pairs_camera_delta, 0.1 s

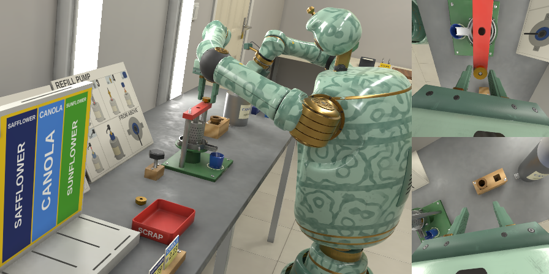R 135 -176 1921, -50 73 47, 50 -21 84, 56. L 4 -130 1733, -15 94 32, -85 -28 43, 37. Base. Camera 639, 15 -94 -32

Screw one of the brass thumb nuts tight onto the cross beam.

R: position x=+0 y=+0 z=+0 | L: position x=+0 y=+0 z=+0 rotation rx=+4.1 ry=-25.5 rz=-8.3 | base forward=+0 left=+0 turn_left=+0.0
